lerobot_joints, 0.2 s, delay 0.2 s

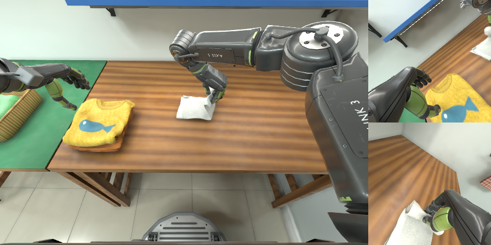R joints 102 4 -114 64 -89 107 -26, 551 -106 83, 8 -1 -100, -13 -99 0, 1, tips 16 35 125, 22 52 126, 5 52 127, -13 47 121, -28 49 110. L joints 130 85 -119 125 76 -55 37, 447 311 172, 16 -10 -98, -97 17 -18, 61, tips 15 -9 124, 21 -85 126, 4 -85 125, -12 -84 122, -28 -87 109. Torso joints 304. Base. Head 0 52. Camera 98 2 486, 62 0 -78, 0 -100 0
{"right_j1.pos": 102.3, "right_j2.pos": 4.0, "right_j3.pos": -113.6, "right_j4.pos": 64.2, "right_j5.pos": -89.3, "right_j6.pos": 106.6, "right_j7.pos": -26.5, "right_grip.pos": 2, "right_thumb_x.pos": 15.8, "right_thumb_y.pos": 35.4, "right_thumb_z.pos": 124.8, "right_index_x.pos": 22.1, "right_index_y.pos": 52.3, "right_index_z.pos": 126.3, "right_middle_x.pos": 4.6, "right_middle_y.pos": 51.5, "right_middle_z.pos": 127.2, "right_ring_x.pos": -12.9, "right_ring_y.pos": 47.4, "right_ring_z.pos": 121.4, "right_little_x.pos": -27.8, "right_little_y.pos": 48.8, "right_little_z.pos": 109.7, "left_j1.pos": 130.4, "left_j2.pos": 85.0, "left_j3.pos": -118.9, "left_j4.pos": 125.4, "left_j5.pos": 76.2, "left_j6.pos": -55.0, "left_j7.pos": 37.4, "left_grip.pos": 63, "left_thumb_x.pos": 15.4, "left_thumb_y.pos": -9.1, "left_thumb_z.pos": 124.1, "left_index_x.pos": 20.8, "left_index_y.pos": -84.8, "left_index_z.pos": 125.7, "left_middle_x.pos": 3.9, "left_middle_y.pos": -84.7, "left_middle_z.pos": 124.7, "left_ring_x.pos": -12.2, "left_ring_y.pos": -84.4, "left_ring_z.pos": 121.8, "left_little_x.pos": -27.8, "left_little_y.pos": -86.8, "left_little_z.pos": 108.8, "t1.pos": 304.3, "forward.pos": 0.0, "left.pos": 0.0, "turn_left.pos": 0.0, "pan.pos": -0.1, "tilt.pos": 51.5}

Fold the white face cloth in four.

{"right_j1.pos": 101.2, "right_j2.pos": -0.5, "right_j3.pos": -113.0, "right_j4.pos": 59.2, "right_j5.pos": -89.0, "right_j6.pos": 107.1, "right_j7.pos": -27.1, "right_grip.pos": 0, "right_thumb_x.pos": 20.8, "right_thumb_y.pos": 77.9, "right_thumb_z.pos": 101.0, "right_index_x.pos": 18.7, "right_index_y.pos": 27.0, "right_index_z.pos": 113.4, "right_middle_x.pos": 5.1, "right_middle_y.pos": 35.5, "right_middle_z.pos": 118.1, "right_ring_x.pos": -12.8, "right_ring_y.pos": 47.4, "right_ring_z.pos": 121.2, "right_little_x.pos": -27.7, "right_little_y.pos": 49.2, "right_little_z.pos": 109.6, "left_j1.pos": 130.4, "left_j2.pos": 85.0, "left_j3.pos": -118.9, "left_j4.pos": 125.5, "left_j5.pos": 76.2, "left_j6.pos": -55.0, "left_j7.pos": 37.5, "left_grip.pos": 63, "left_thumb_x.pos": 15.4, "left_thumb_y.pos": -9.2, "left_thumb_z.pos": 124.1, "left_index_x.pos": 21.0, "left_index_y.pos": -85.3, "left_index_z.pos": 125.4, "left_middle_x.pos": 4.0, "left_middle_y.pos": -84.8, "left_middle_z.pos": 124.7, "left_ring_x.pos": -12.2, "left_ring_y.pos": -84.6, "left_ring_z.pos": 121.8, "left_little_x.pos": -27.8, "left_little_y.pos": -86.8, "left_little_z.pos": 108.8, "t1.pos": 304.3, "forward.pos": 0.2, "left.pos": 0.0, "turn_left.pos": 0.0, "pan.pos": 0.1, "tilt.pos": 51.5}
